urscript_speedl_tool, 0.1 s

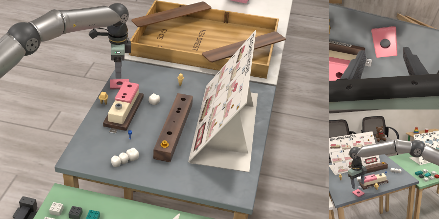R -138 1125 1664, -1 100 0, -4 0 100, 66. Base. Camera 1979, 2 62 79, 100 -3 0

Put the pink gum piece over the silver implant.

speedl(in_tool([0.000, 0.002, 0.114, 0.00, 0.00, 0.00]), a=5)
rq_move(102)
set_base([0.000, 0.000, 0.00])
